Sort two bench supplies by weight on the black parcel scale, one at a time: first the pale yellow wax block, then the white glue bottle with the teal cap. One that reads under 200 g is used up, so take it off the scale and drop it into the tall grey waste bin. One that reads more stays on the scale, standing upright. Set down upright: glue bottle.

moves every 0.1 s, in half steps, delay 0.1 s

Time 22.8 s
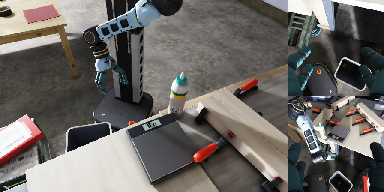C548 R412536413570556456444505418112t519434631i519566631m481566631r481434631e348559486 L472649400532588464423501436086t519551631i519449631m481449631r481551631e520562414

L606424475491458492500
L606422475491464494500
L606422477494476494500
L606420477
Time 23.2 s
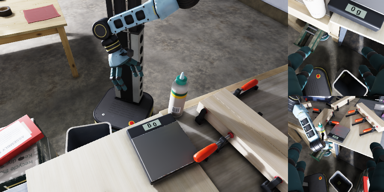C548 R412536413570556456444505418112t519434631i519566631m481566631r481434631e348559486 L492635395543585469442500418086t519551631i519449631m481449631r481551631e539552414

L607422479
L607420479
L606422480
L599424482
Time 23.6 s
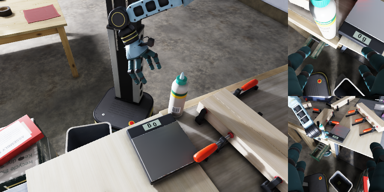C548 R413536413570556456444505418112t519434631i519566631m481566631r481434631e348559486 L510621391545584470445500417086t519551631i519449631m481449631r481551631e556542420

L585434485
L568446488
L542466494
hold
